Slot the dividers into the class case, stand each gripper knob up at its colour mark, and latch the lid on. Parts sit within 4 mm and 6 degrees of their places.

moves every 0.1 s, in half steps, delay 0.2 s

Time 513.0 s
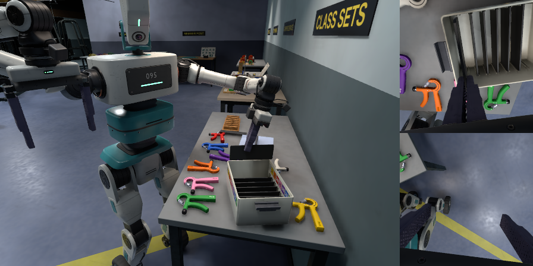C524 R414558376500600500431500428128e342502394 L545606446476597499503500400003e552556519

L501508501
L500522500
L500534500
L500544500
L500552500
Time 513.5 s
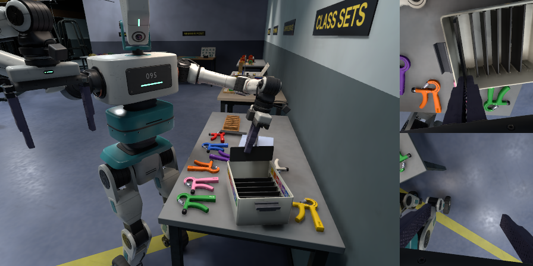C524 R414558376500600500431500428128e342502394 L545609446476597499504500400003e551558519

L499556501
L499558501
L499556499
L499556499
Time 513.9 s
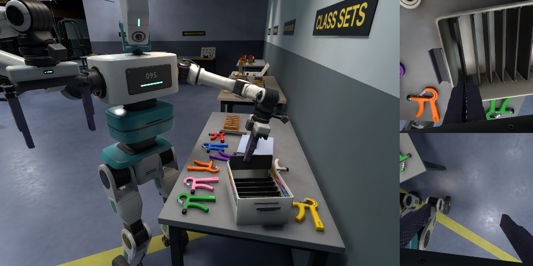C524 R414558376500600500431500428128e342502394 L545620446476597499504500400003e550562520

L500558500
L500556500
L499550499
L500542500
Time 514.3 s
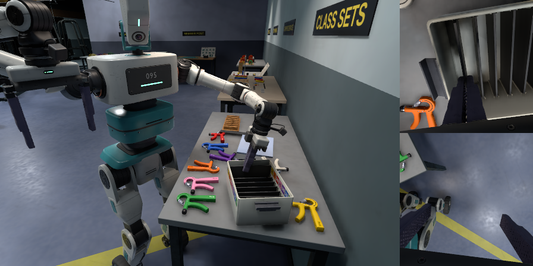C524 R414558376500600500431500428128e342502394 L545633446476597499504500400003e548567520

L500528500
L499514499500500500512
L499510499
hold
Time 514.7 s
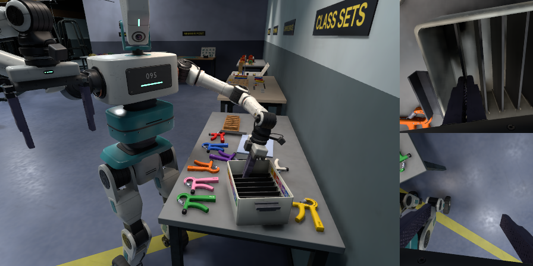C524 R414558376500600500431500428128e342502394 L545640446476597499504500400003e548569520

hold
hold
hold
hold
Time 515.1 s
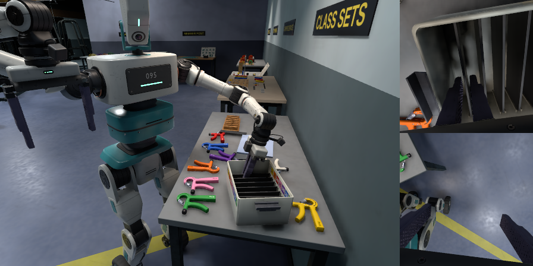C524 R414558376500600500431500428128e342503394 L545641446476597500503501400015e547569519

hold
hold
L500490500
L500476500
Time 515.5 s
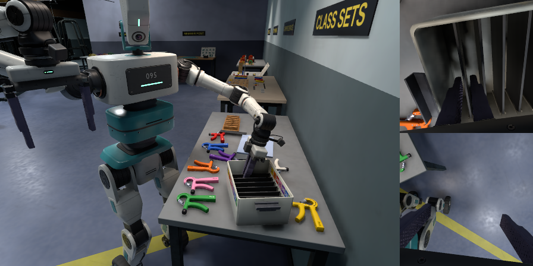C524 R414558376500600500431500428128e342502394 L545641446476597499504500400015e547569519

L500448500
L500418500
L501396501
L501390507500496500540
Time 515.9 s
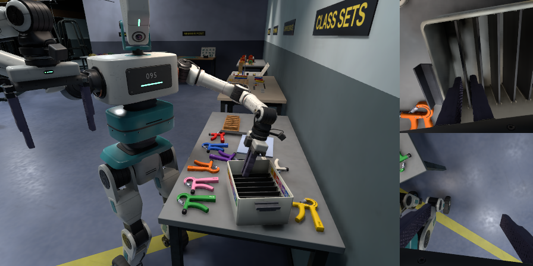C524 R414558376500600500431500428128e342502394 L545630446476597499504500400015e549565520

L502412525503486500540
L506446550507472499540
L512484581510456499540
L514510606513442499538
